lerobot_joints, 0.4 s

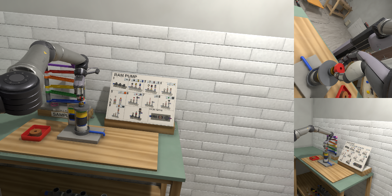R joints 109 5 -47 51 -150 107 -22, 470 -356 240, -2 -1 -100, -95 31 1, 26, tips 12 20 104, 20 58 105, 5 60 106, -9 36 47. Torso joints 801. Base. Camera -521 -266 611, 85 -40 -34, -40 -91 9
{"j1.pos": 109.3, "j2.pos": 4.9, "j3.pos": -46.5, "j4.pos": 50.7, "j5.pos": -150.2, "j6.pos": 106.8, "j7.pos": -22.0, "grip.pos": 33, "thumb_x.pos": 11.5, "thumb_y.pos": 20.2, "thumb_z.pos": 104.2, "index_x.pos": 20.1, "index_y.pos": 58.3, "index_z.pos": 105.2, "middle_x.pos": 4.6, "middle_y.pos": 59.9, "middle_z.pos": 105.5, "ring_x.pos": -9.1, "ring_y.pos": 36.1, "ring_z.pos": 47.0, "t1.pos": 800.6, "forward.pos": 0.0, "left.pos": 0.0, "turn_left.pos": 0.0}

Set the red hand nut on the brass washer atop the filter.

{"j1.pos": 108.5, "j2.pos": 4.9, "j3.pos": -46.3, "j4.pos": 50.9, "j5.pos": -149.9, "j6.pos": 105.8, "j7.pos": -21.9, "grip.pos": 14, "thumb_x.pos": 12.2, "thumb_y.pos": 33.5, "thumb_z.pos": 101.1, "index_x.pos": 18.8, "index_y.pos": 52.7, "index_z.pos": 104.0, "middle_x.pos": 5.0, "middle_y.pos": 53.3, "middle_z.pos": 103.1, "ring_x.pos": -8.6, "ring_y.pos": 35.7, "ring_z.pos": 47.0, "t1.pos": 800.6, "forward.pos": 0.0, "left.pos": 0.0, "turn_left.pos": 0.0}
